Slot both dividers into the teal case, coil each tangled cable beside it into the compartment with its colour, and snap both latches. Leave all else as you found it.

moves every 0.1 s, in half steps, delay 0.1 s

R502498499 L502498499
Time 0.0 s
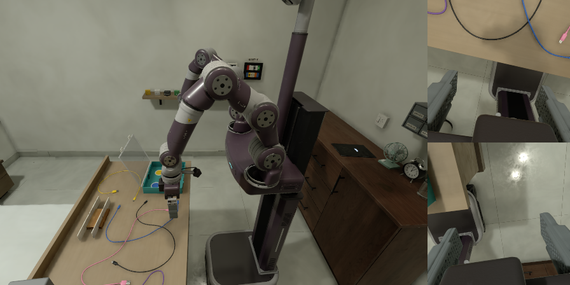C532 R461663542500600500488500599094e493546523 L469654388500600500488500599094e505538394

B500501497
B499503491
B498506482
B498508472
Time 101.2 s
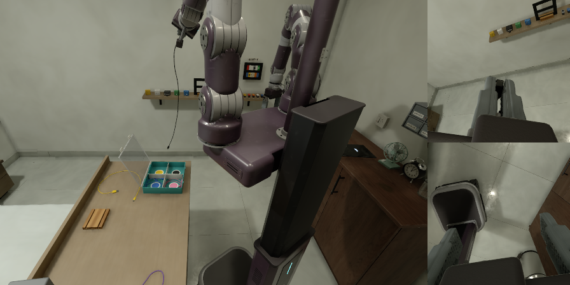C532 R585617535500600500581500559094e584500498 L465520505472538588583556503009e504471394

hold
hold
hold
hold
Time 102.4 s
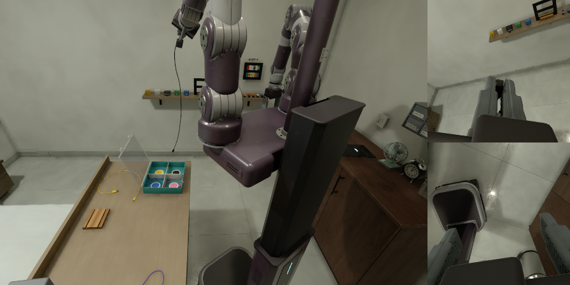C532 R585617535500600500581500559094e584500498 L465520505472538588583556503009e504471394

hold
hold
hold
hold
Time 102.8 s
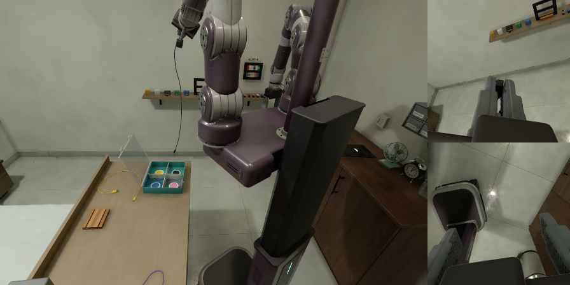C532 R585617535500600500581500559094e584500498 L465520505472538588583556503009e504471394

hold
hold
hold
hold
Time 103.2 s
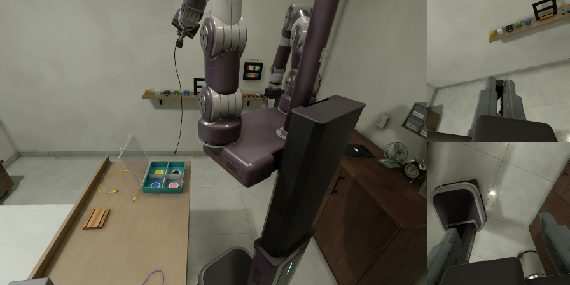C532 R585617535500600500581500559094e584500498 L465520505472538588583556503009e504471394

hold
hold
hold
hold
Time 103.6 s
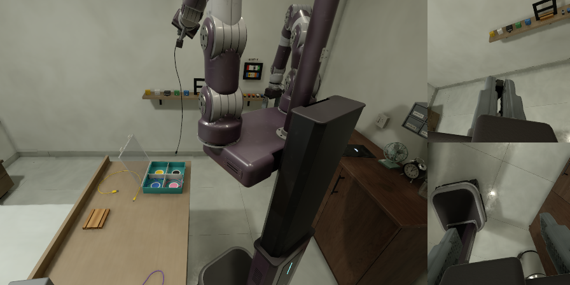C532 R585617535500600500581500559094e584500498 L465520505472538588583556503009e504471394

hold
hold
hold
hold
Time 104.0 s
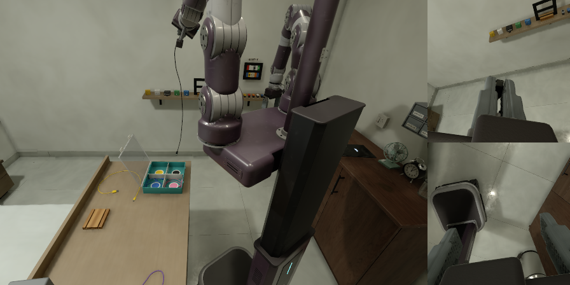C532 R585617535500600500581500559094e584500498 L465520505472538588583556503009e504471394

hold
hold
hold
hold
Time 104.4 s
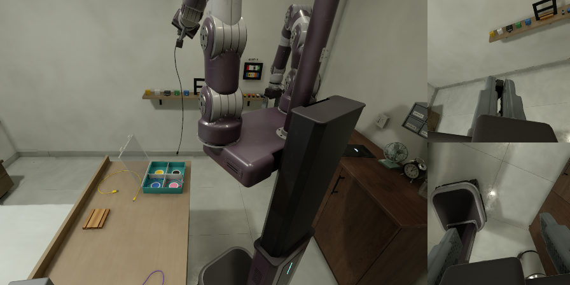C532 R585617535500600500581500559094e584500498 L465520505472538588583556503009e504471394

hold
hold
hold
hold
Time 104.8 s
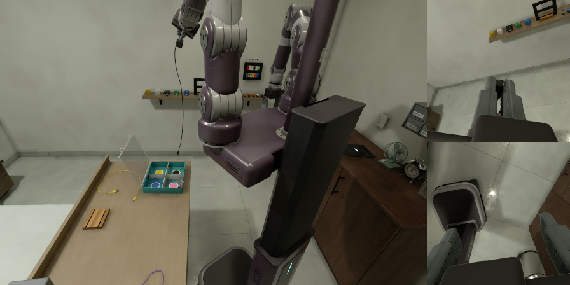C532 R585617535500600500581500559094e584500498 L465520505472538588583556503009e504471394

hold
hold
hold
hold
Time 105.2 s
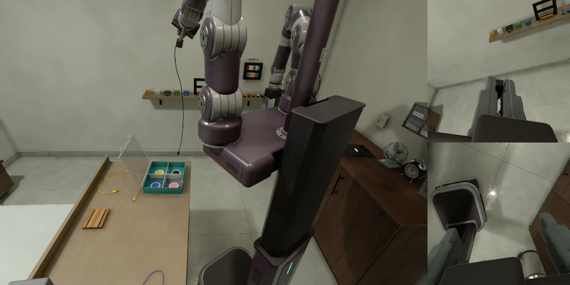C532 R585617535500600500581500559094e584500498 L465520505472538588583556503009e504471394

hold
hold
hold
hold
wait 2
